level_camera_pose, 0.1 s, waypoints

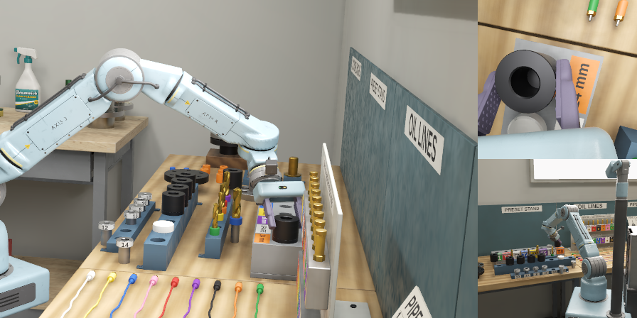R 99 449 1581, 20 76 -61, -95 0 -32, 53. Base. Camera 563, 1 20 98, 100 -6 0
R525612645520576439405500468053 B500500500

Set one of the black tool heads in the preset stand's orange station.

R525612645521577439405501468044
